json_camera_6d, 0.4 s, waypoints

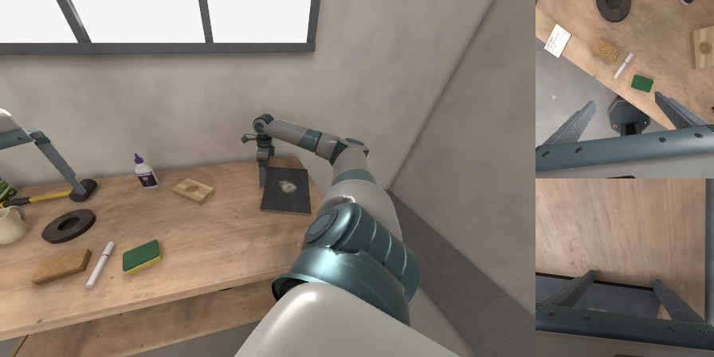R -16 -13 874, 0 79 61, 13 -61 78, 128. L -446 57 338, 0 79 61, 54 -51 67, 128. Camera 543, 0 -79 -61
{"right": {"position": [-0.016, -0.013, 0.874], "rotation": [-0.992, -0.081, 0.097, 0.126, -0.608, 0.784], "gripper": 0.128}, "left": {"position": [-0.446, 0.057, 0.338], "rotation": [-0.843, -0.329, 0.425, 0.538, -0.515, 0.667], "gripper": 0.128}}

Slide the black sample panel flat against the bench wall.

{"right": {"position": [0.020, -0.020, 0.883], "rotation": [-0.972, -0.148, 0.184, 0.237, -0.594, 0.768], "gripper": 0.128}, "left": {"position": [-0.446, 0.056, 0.339], "rotation": [-0.843, -0.330, 0.425, 0.538, -0.515, 0.667], "gripper": 0.128}}
